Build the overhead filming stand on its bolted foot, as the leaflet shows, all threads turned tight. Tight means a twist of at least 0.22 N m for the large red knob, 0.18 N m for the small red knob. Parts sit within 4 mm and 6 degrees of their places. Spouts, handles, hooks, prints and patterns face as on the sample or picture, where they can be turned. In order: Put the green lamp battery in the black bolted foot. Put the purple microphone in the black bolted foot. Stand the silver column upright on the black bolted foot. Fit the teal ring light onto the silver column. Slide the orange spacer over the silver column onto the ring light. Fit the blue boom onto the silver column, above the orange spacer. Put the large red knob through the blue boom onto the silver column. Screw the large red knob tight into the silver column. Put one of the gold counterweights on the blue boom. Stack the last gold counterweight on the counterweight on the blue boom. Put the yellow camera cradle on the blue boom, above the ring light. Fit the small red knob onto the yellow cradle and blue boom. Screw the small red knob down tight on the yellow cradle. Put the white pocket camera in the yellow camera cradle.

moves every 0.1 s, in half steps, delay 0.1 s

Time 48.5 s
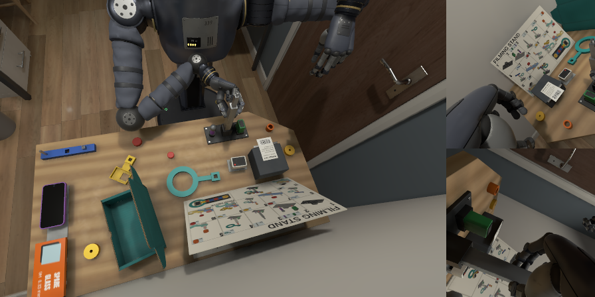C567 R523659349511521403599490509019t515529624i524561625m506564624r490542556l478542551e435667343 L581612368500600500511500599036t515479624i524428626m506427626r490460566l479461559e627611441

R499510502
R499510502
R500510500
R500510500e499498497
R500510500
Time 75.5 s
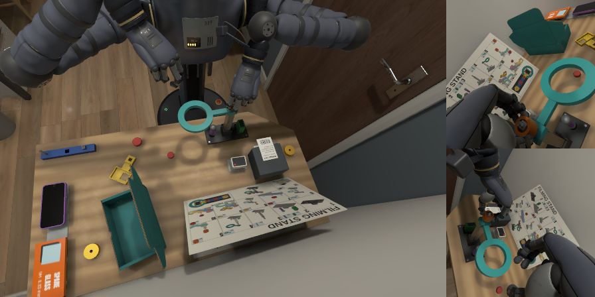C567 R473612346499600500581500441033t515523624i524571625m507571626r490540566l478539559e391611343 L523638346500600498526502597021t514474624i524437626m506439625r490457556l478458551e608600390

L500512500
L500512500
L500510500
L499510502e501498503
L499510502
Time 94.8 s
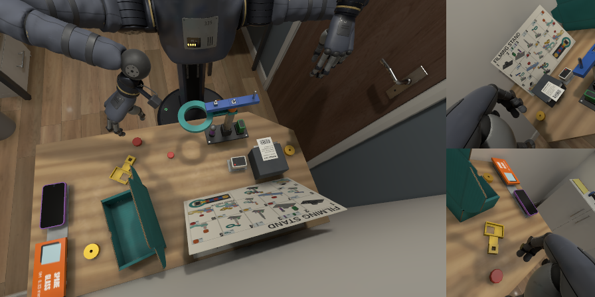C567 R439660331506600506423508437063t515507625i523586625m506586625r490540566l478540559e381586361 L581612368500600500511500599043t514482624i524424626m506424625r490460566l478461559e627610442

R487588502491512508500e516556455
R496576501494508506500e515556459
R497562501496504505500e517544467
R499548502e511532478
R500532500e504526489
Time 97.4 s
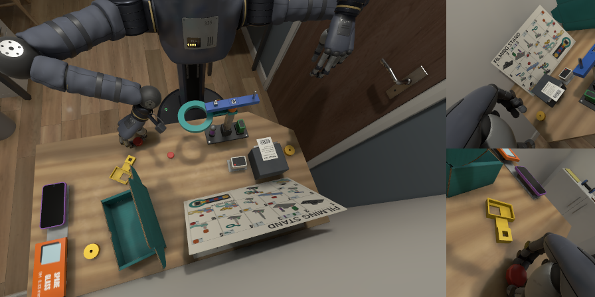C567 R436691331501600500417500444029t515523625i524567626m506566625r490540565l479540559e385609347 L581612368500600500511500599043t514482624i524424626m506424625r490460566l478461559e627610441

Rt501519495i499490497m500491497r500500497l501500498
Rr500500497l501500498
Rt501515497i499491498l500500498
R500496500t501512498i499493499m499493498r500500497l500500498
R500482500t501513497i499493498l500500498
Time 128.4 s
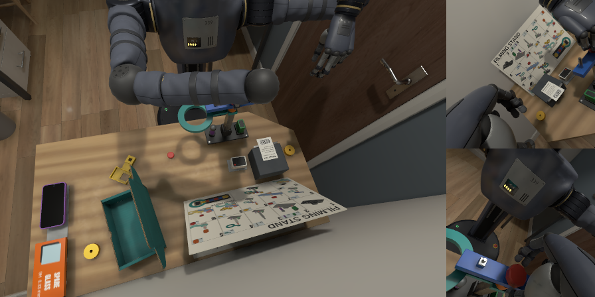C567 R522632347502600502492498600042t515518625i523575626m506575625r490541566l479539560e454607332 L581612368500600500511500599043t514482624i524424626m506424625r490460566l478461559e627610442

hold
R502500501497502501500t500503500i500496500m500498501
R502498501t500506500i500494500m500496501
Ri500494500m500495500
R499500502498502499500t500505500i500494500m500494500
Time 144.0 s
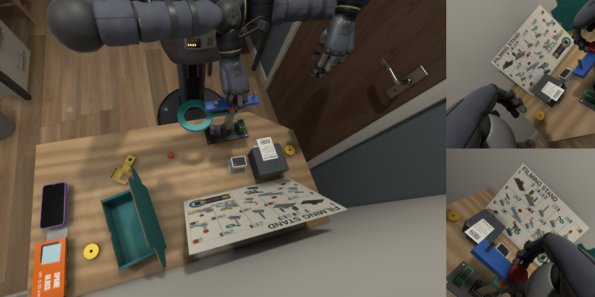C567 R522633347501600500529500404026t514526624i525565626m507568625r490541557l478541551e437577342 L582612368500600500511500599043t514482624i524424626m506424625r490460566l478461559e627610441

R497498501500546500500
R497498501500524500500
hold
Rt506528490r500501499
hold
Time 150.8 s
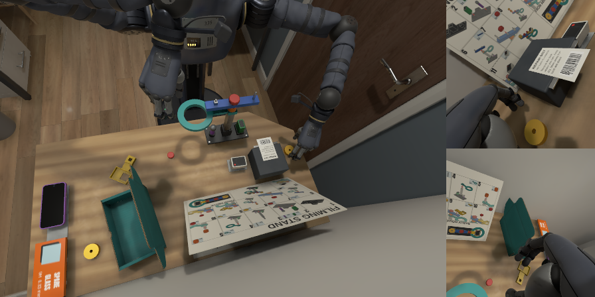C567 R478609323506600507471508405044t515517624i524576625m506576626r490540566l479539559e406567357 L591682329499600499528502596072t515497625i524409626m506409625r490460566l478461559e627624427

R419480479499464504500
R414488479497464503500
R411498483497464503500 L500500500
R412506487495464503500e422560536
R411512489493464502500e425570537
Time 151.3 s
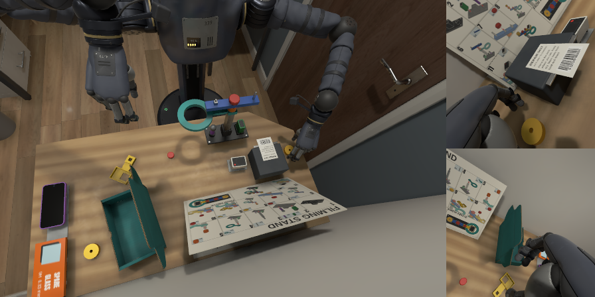C567 R455605317501600506504506400044t515517624i524576625m506576626r490540566l479539559e383580363 L591684329499600498528502596072t515497625i524409626m506409625r490460566l478461559e626625427

R411518491494464500500
R411524491496466501500
R417526491496470499500
R428522494496476499500
R447514496498482499500
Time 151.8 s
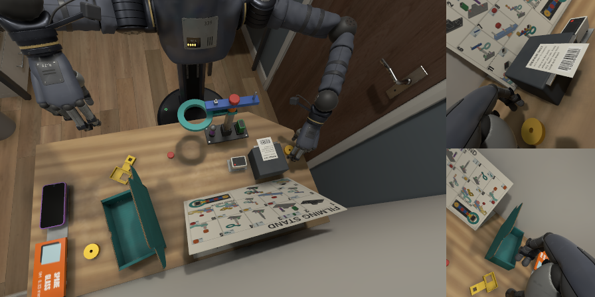C567 R431611315500600501534501406044t515517624i524576625m506576626r490540566l479539559e365600374 L591684329499600498528502596072t515497625i524409626m506409625r490460566l478461559e626625427

R468506496498490499500
R485500495
R495500496
hold
hold
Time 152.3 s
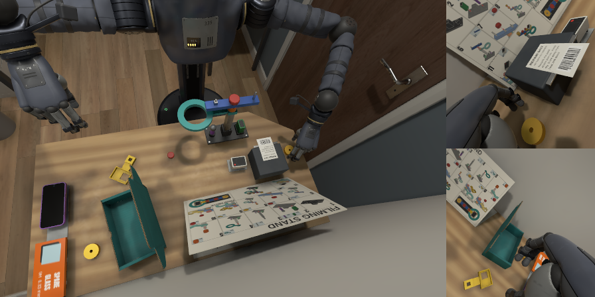C567 R425612314501600500540500408044t515517624i524576625m506576626r490540566l479539559e361606378 L591684329499600498528502596072t515497625i524409626m506409625r490460566l478461559e626625427

hold
L500516500t500496500i500503500m500505500
L502534501
L502536501t500496500i500503500m500505500
L500528500t500496500i500503500m500505500
L500516500i500503500m500505500
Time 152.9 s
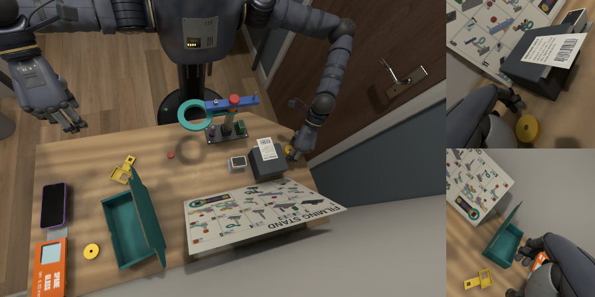C567 R425613314500600500540500408044t515517624i524576625m506576626r490540566l479539559e361606378 L591689329499600498528502596065t515493625i524412626m506414625r490460566l478461559e626627426

L500504500t500496500i500503500m500505500
Li500504500m500505500
Lt500496500i500504500m500505500
Lt500496500i500504500m500505500
Lt500496500i500504500m500505500
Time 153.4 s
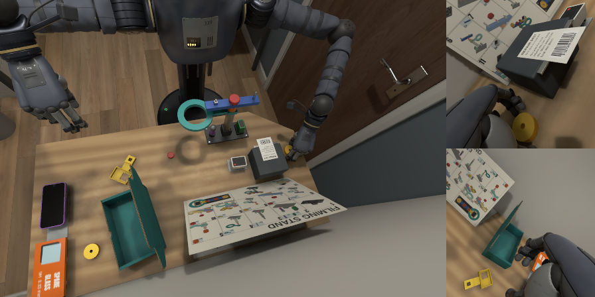C567 R425612314500600500540500408044t515517624i524576625m506576626r490540566l479539559e361606378 L591691329499600498528502596055t515490625i524418626m506422625r490460566l478461559e626627426

Lt500496500i500505500m500505500
Lt500496500i500506500m500505500
Lt500495500i500506500m500505500
Lt500495500i500506500m500501500
Lt500495500i500506500
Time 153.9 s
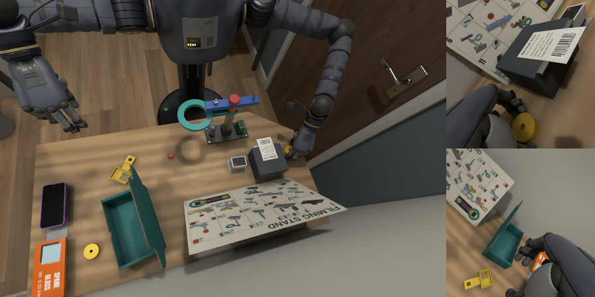C567 R425613314500600500540500408044t515517624i524576625m506576626r490540566l479539559e361606378 L591691329499600498528502596043t515486625i524426626m506430626r490460566l478461559e626627426

Lt500494500i500507500
Li500507500
R500500500 Lt501495499i499503499m500503499l501500500
Lt501487498i499506498m500506498r500500498l501500498
Lt502479496i498510497m500509497r500500497
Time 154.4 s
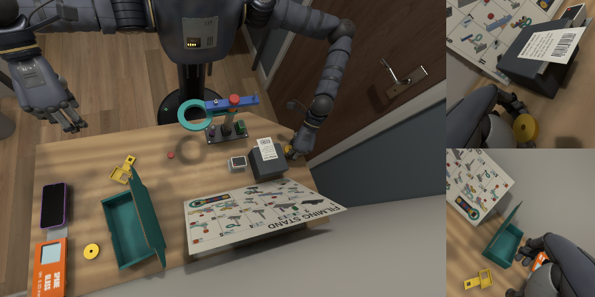C567 R425613314500600500540500408044t515517624i524576625m506576626r490540566l479539559e361606378 L591691329499600498528502596038t515484625i524432626m506430625r490460566l478461559e626627426

L500498500t502478495i499511497l501500497
L500484500t502477495i499512497m500509497r500500497
L501460498t501485497i499510497m500507498r500500497l501499498e501484503
L498426499500502500500t501483497i498511497m500508498l500500498e503472505
L496400501502502501500t501484497i498510497m500507498r500500497l500500498
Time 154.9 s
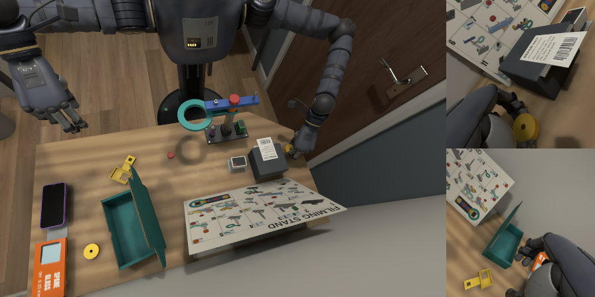C567 R425613314500600500540500408044t515517624i524576625m506576626r490540566l479539559e361606378 L591688329499600498528502596035t515482624i525432626m506432625r490460561l479461556e626626426

L489390503501502503500t502481496i498511497m500508497l500500498
L480390504501504503500t502479496m500509497r500499497l500499498
L463396505502504501500t502478495i498512497l500499498
L443402507503502499500r500499498
L432410510r500499499l500499499
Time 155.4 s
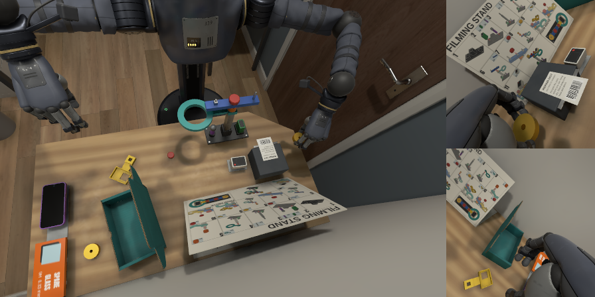C567 R425612314500600500540500408044t515517624i524576625m506576626r490540566l479539559e361606378 L587660330498600499531501595035t515482624i524432626m506432625r490459558l478460552e626619426

L426416515501500498500e491466468
L424418520501498498500e489462467
L426418527499498497500r500499499e488460471
L432418535e488460477
L436418543498498499500e487458481
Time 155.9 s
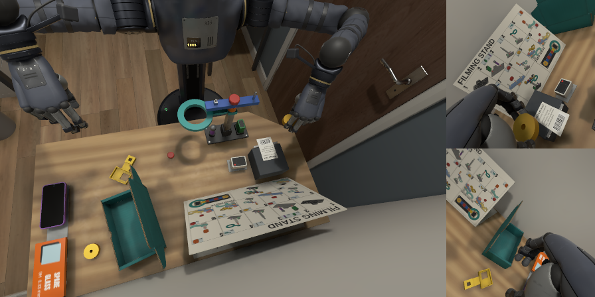C567 R425613314500600500540500408044t515517624i524576625m506576626r490540566l479539559e361607378 L567637335500600500530500595035t515482624i524432626m506432625r490458556l478459551e624610418

L436426549e486458483
L432436550e483456480
L419456544
L411478535500502500500
L433496521
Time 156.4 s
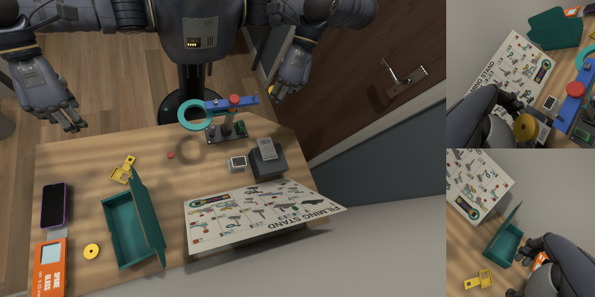C567 R425612314500600500540500408044t515517624i524576625m506576626r490540566l479539559e361606378 L548619347501600498529501596035t515482624i524432626m506432625r490458556l478459551e619598412

L463508511
L486518504
L497520501
L500514500
L500504500
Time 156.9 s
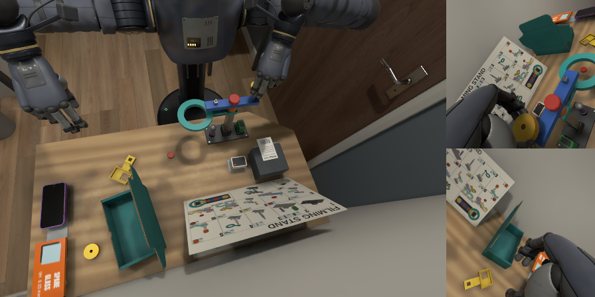C567 R425612314500600500540500408044t515517624i524576625m506576626r490540566l479539559e361606378 L538621350501600498530501595035t515482624i524432626m506432625r490458556l478459551e616595406

hold
hold
hold
L501502498498500499500
L501506498496500499500
L500508500
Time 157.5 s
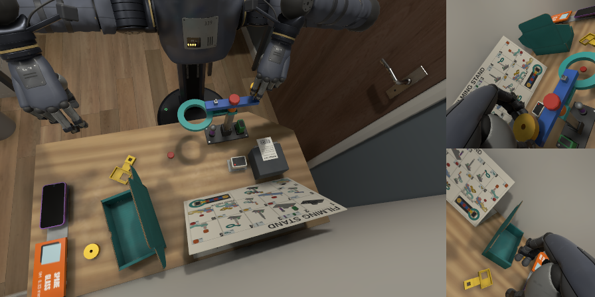C567 R425612314500600500540500408044t515517624i524576625m506576626r490540566l479539559e361606378 L538622350501600498530502595035t515482624i524432626m506432625r490458556l478459551e616596406

L500510500
L500510500
L500510500
L500508500
L499508502
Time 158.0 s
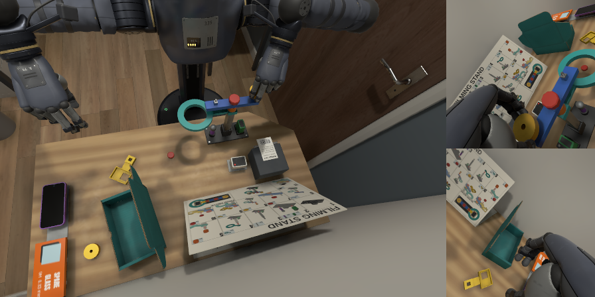C567 R425613314500600500540500408044t515517624i524576625m506576626r490540566l479539559e361606378 L538625350501600497530503595035t515482624i524432626m506432625r490458556l478459551e617597407

L499510502
L500510500
L500510500
L500508500
L500508500
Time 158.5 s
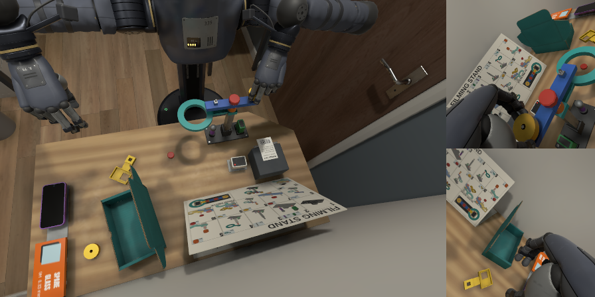C567 R425613314500600500540500408044t515517624i524576625m506576626r490540566l479539559e361606378 L538628350501600497530503595035t515482624i524432626m506432625r490458556l478459551e617598406

L500510500
L500510500
L500508500
L499508502t501479496r499499500
L499510502e501498504
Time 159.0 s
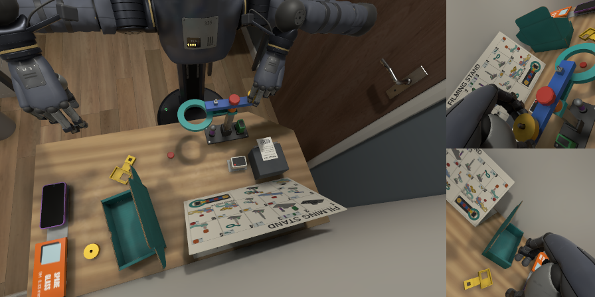C567 R425613314500600500540500408044t515517624i524576625m506576626r490540566l479539559e361606378 L538630350501600497530503595035t515482624i524432626m506432625r490458556l478459551e618600406

L500510500
L502508501
hold
hold
hold
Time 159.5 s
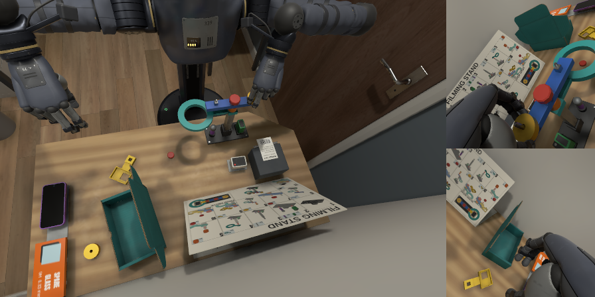C567 R425612314500600500540500408044t515517624i524576625m506576626r490540566l479539559e361606378 L538633350501600497530503595035t514482624i524432626m506432625r490457556l478459551e618600407

L498500499t501484497i499509498m500507498
Lt500494499i500503499m500502499
Lt500501500i500499500m500499500
L500500500t500502500i500498500m500498500
Lt500503500i499497500m500497500
Lt500504500i500496500m500496500
Lt501508500i500488500m500488500r500502503l500501501
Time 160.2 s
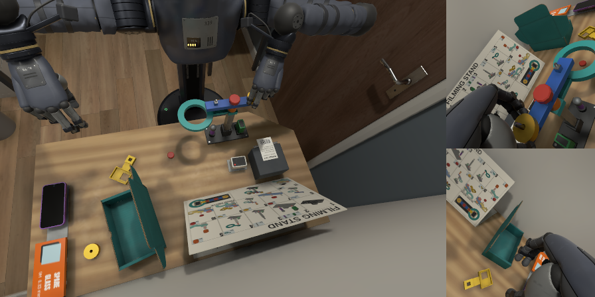C567 R425613314500600500540500408044t515517624i524576625m506576626r490540566l479539559e361606378 L538633350501600497530503595040t514485624i524429626m506430625r490457556l478459551e618600407

Lt501506500r501503504l501502505
Lt501502500r500502507l501501504
Ri500501500m500501500 Lt500498500
R498510487t500491500i500509500m500509500 L500492500r500500504l500500502
R496528467t500486500i500515500m500515500 L500482500
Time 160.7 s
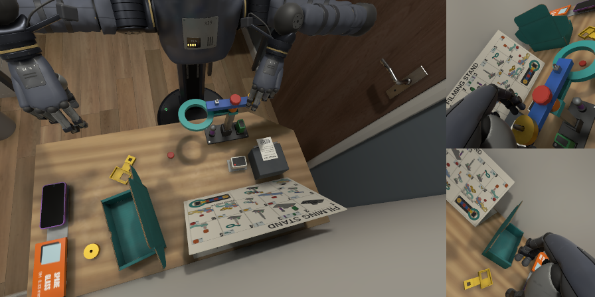C567 R425613314500600500540500408044t515517624i524576625m506576626r490540566l479539559e361606378 L538633350501600497530503595057t515490624i524418626m506418625r490460563l479460556e618600407

R492546445 L504474501r500500502l500500502
R491556430 L509468505
R489562421500502500500 L522470511l500500502
R488564419e511498478 L536476518500498500500
R488564417500502500500e517490472 L555480526502496501500l501500501
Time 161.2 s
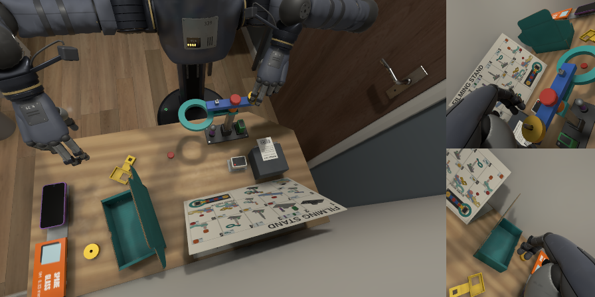C567 R422625298500600501540501408072t515503624i524591625m506590626r490540566l479539559e363608375 L540626351501600496530503595056t515489624i524418626m506418625r490460566l478460558e619598409

R489564415500504500500 L569480534502492501500l501501501
R487562414501504498500 L581478536502488501500
R485562414499504497500 L585472535502486501500
R485562414499506497500 L586468533504484501500
R485562414500506500500 L582468532504486499500
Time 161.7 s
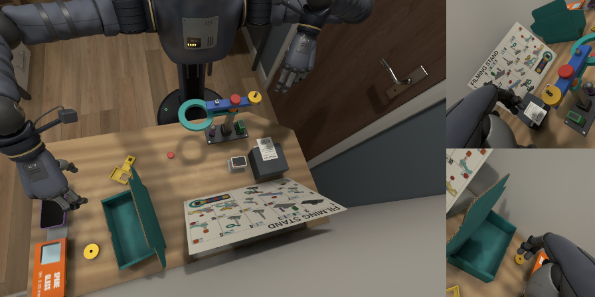C567 R419642275501600502537502407073t515503624i524591625m506591626r490540566l479539559e369607365 L559620360501600498521502598056t515489624i524418626m506418625r490460566l479461560e625604427

R487564414498506499500 L573472527503488499500
R490568417498506499500e548512446 L562478522502490501500
R492570420497506501500e555514446 L551484518502494501500
R494572420495506503500 L539488514
R496574425493506502500 L524492510
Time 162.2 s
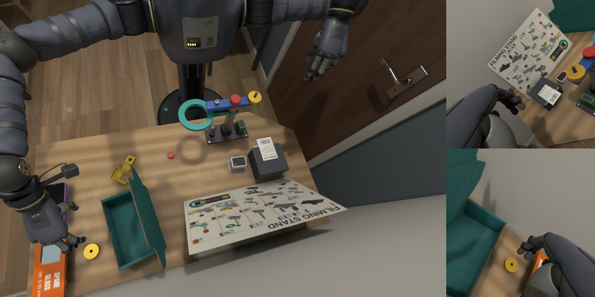C567 R416661253502600502532502405073t515503624i524591625m506591626r490540566l479539559e382610350 L578613367500600500511500599056t515489624i524418626m506418625r490460566l479461560e626609440

R498574432494506500500
R498566445496504501500
R498554460
R501540477497502501500
R500532492
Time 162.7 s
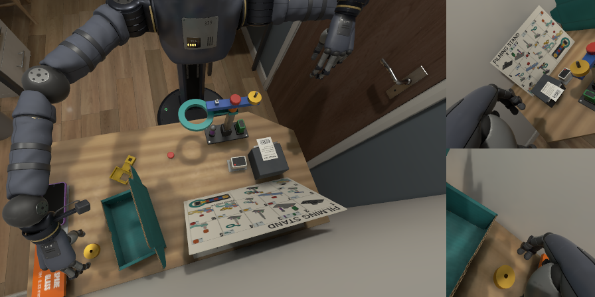C567 R414679236500600499529499404073t515503624i524591625m506591626r490540566l479539559e399621338 L581612368500600500511500599056t515489624i524418626m506418625r490460566l479461560e627610442

R501520498
hold
hold
hold
hold
R500502500t500501500i500499500m500499500
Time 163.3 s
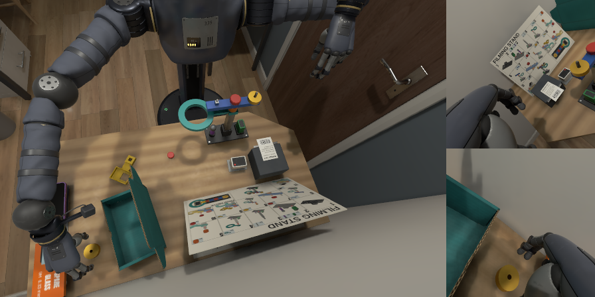C567 R415684235500600498528499404073t515503624i524591625m506591626r490540566l479539559e401624337 L581612368500600500511500599056t515489624i524418626m506418625r490460566l479461560e627610442

R500518500t500505500i500495500m500495500
R501532498499500497500
R501534498t500505500i500495500m500495500
R500530500t500504500i500495500m500495500
R502516501t500504500i500495500m500495500
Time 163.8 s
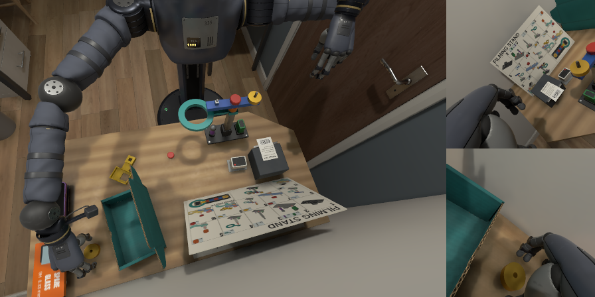C567 R415690235501600498528498404062t515508624i524585625m506585626r490540566l479539559e402628336 L581612368500600500511500599056t515489624i524418626m506418625r490460566l479461560e627610442

Rt500504500i500495500m500495500
Rt500504500i500495500m500495500
Rt500504500i500495500m500495500
Rt500504500i500495500m500495500
Rt500504500i500495500m500495500
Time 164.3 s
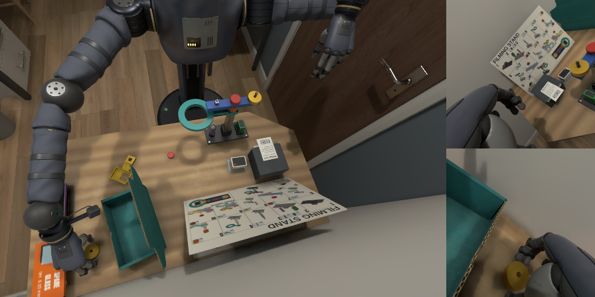C567 R415691235501600498528498404048t515513624i524577625m506577626r490540566l479539559e403629336 L581612368500600500511500599056t515489624i524418626m506418625r490460566l479461560e627610442

Rt500504500i500495500m500495500
Rt500505500i500495500m500494500
Rt500505500i500494500m500494500
Rt500505500i500494500m500494500
Rt501505499i499498499m500498499
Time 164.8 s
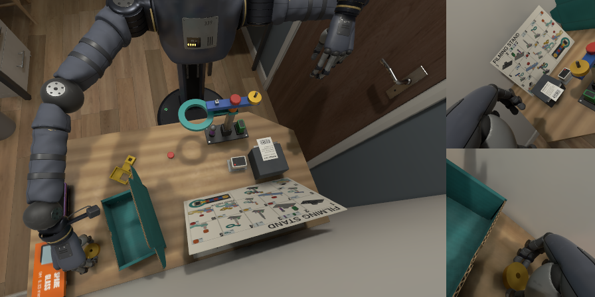C567 R415691235501600498528498404037t515517625i524570626m506569626r490540566l479539559e403629336 L581612368500600500511500599056t515489624i524418626m506418625r490460566l479461560e627610442

Rt501513497i499496498m500495497r500500498l500501498
Rt502521495i499492497m500492496r500500497l501500497
Rt501521496i499491498m500491497l501501497
Ri499490498m500490497r500500497l501501498
Rt501520496r500500497l501500498
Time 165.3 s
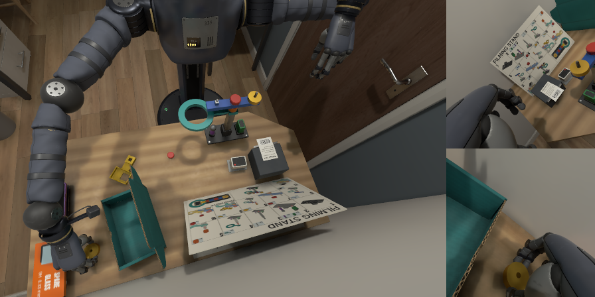C567 R415691235501600498528498404035t515520624i524569625m506569625r490540563l479540556e403629336 L581612368500600500511500599056t515489624i524418626m506418625r490460566l479461560e627610442

R500496500r500500497l500500498
R500482500r500500497l500500498
R500458500
R500426500r500501497l500501498e486458506
R501402503e487446502
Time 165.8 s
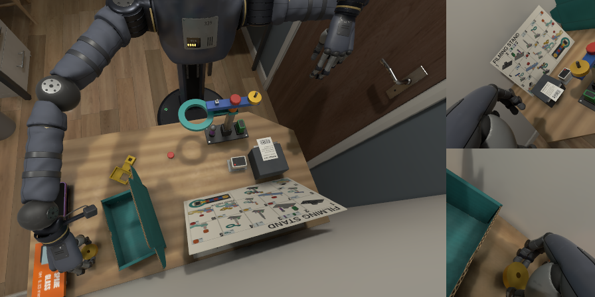C567 R415686235501600498528498404034t515520624i525569625m506569625r491540559l479540553e401627337 L581612368500600500511500599056t515489624i524418626m506418625r490460566l479461560e627610442

R501390503e490444505
R503390503501498498500r499501499l500501499e496448507
R506390506e498452506
R512390510501498498500e500452508
R522394517501498498500i498491498r500501499e496450511
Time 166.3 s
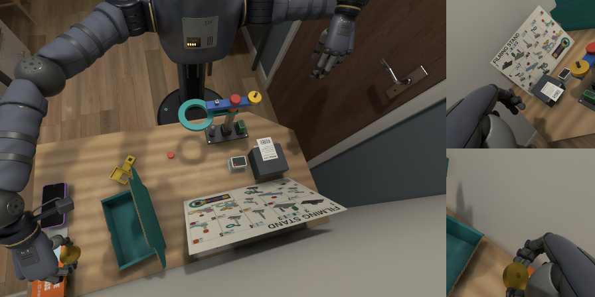C567 R416656236502600498529497404034t515520624i525569625m506569625r490542557l478542551e399613338 L581612368500600500511500599056t515489624i524418626m506418625r490460566l479461560e627610442

R531398527501496498500e491450516
R543408537501496498500e483454522
R555422546501494498500e477458526
R564436556501490498500e478460523
R571446560503488497500
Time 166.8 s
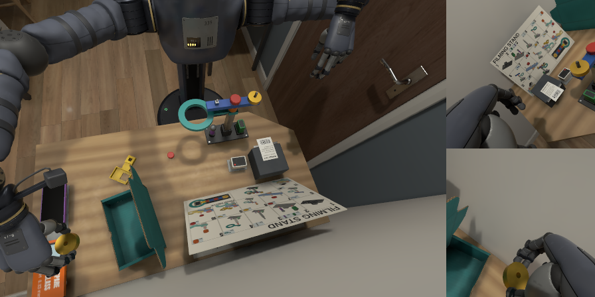C567 R427632245504600498533497406035t515520624i524569625m506569625r490542556l478542551e395600343 L581612368500600500511500599056t515489624i524418626m506418625r490460566l479461560e627610442

R576454564503486497500
R580462565503486499500
R580468567503486499500
R579470569503484499500e496478511
R581474569503482499500e501478509
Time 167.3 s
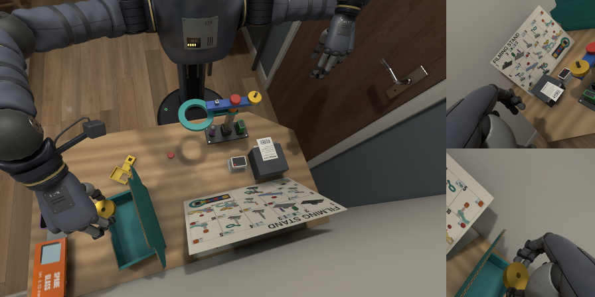C567 R448621263505600500545498411035t515520624i524569625m506569625r490542556l478542551e391593348 L581612368500600500511500599056t515489624i524418626m506418625r490460566l479461560e627610442

R583478568503482499500e507480504
R582482568503482499500e512482502
R581482569503484499500e515482500
R582484572502484501500e518482497
R582486572502484501500e522480496
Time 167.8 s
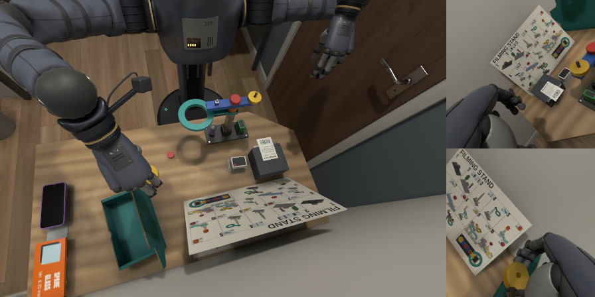C567 R471616282505600503558499419035t515520624i524569625m506569625r490542556l478542551e393588349 L581612368500600500511500599056t515489624i524418626m506418625r490460566l479461560e627610442

R580490571502484501500e526478496
R580492571500484500500e528478496
R580494573500486500500e531478495
R579498575500486500500e535478494
R579502575500488500500e539476496
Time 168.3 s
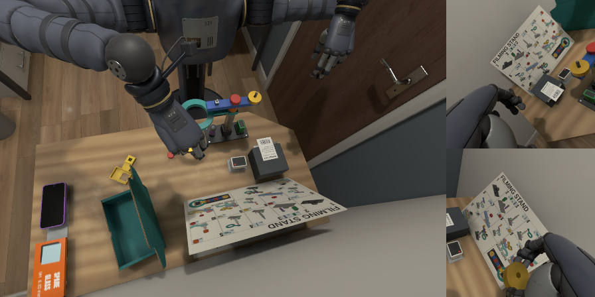C567 R493614302504600504569500428035t515520624i524569625m506569625r490542556l478542551e400582348 L581612368500600500511500599056t515489624i524418626m506418625r490460566l479461560e627610442

R577504576497488501500e541474496
R574504578497490501500e545474497
R574504580498490499500e548472500
R574504580498492499500e554470502
R574504580498492499500e561468507
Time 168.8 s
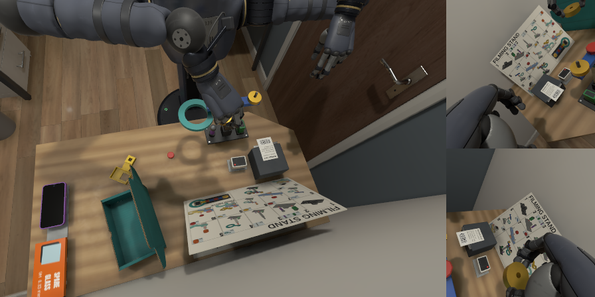C567 R514616323503600502577499436035t515520624i524569625m506569625r490542556l478542551e412575347 L581612368500600500511500599056t515489624i524418626m506418625r490460566l479461560e627610442

R575504580498494499500t500520496r500501500
R574502580496496499500
R572504577496496499500
R566506571
R547510550500498500500e552480516
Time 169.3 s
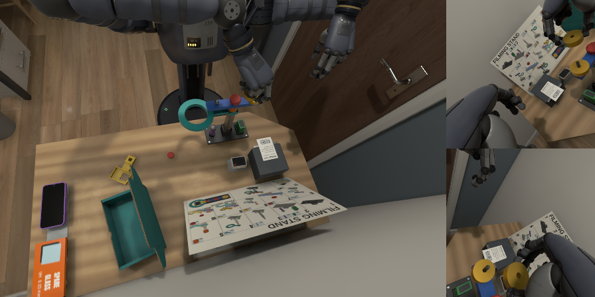C567 R534617344503600499580497439035t514520624i524569625m506569625r490543556l478542551e430566350 L581612368500600500511500599056t515489624i524418626m506418625r490460566l479461560e627610442

R525516529
R509518511
R501518503
R498510499
hold
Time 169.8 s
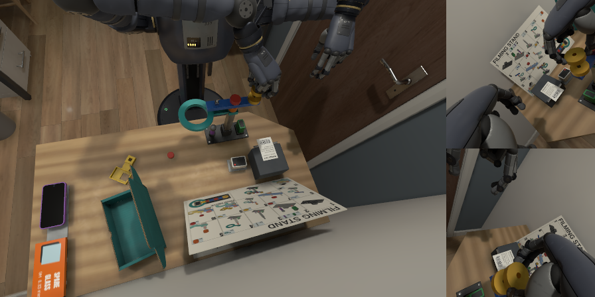C567 R539622350503600499580497440035t514520624i524569625m506569625r490543556l478542551e439564352 L581612368500600500511500599056t515489624i524418626m506418625r490460566l479461560e627610442

hold
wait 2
R500502500
R501504503
R501504504499500502500
R501504504
